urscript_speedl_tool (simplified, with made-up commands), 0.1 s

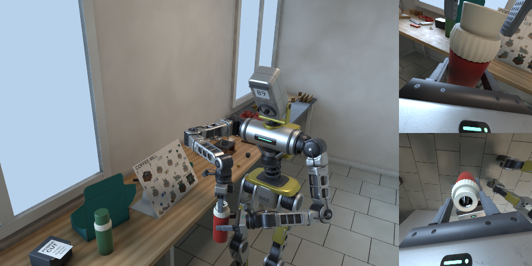R 108 787 1099, 0 100 -1, 26 1 97, 62. L 103 879 1100, -96 21 20, 20 0 98, 68. Base. Camera 1010, 0 38 93, 100 -1 0

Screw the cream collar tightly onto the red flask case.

right: speedl(in_tool([0.000, 0.000, 0.000, 0.00, 0.00, -0.52]), a=5)
right: rq_move(111)
left: speedl(in_tool([0.000, 0.000, 0.000, 0.00, 0.00, 0.00]), a=5)
left: rq_move(121)
set_base([0.000, 0.000, 0.00])
